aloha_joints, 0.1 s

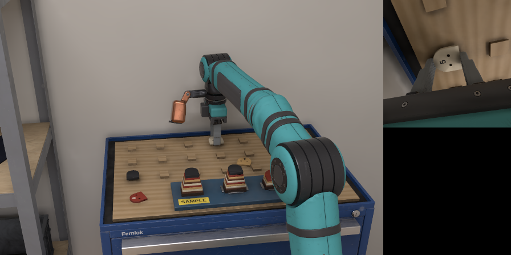R joints -31 18 74 0 88 -82, 729 403 30, 0 0 -100, -92 -39 0, 44. Base. Camera -551 118 705, 86 24 -44, 27 -96 -1
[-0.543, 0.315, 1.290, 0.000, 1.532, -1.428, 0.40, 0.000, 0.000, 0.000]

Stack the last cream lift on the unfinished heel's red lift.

[-0.543, 0.314, 1.282, 0.000, 1.542, -1.428, 0.31, 0.000, 0.000, 0.000]
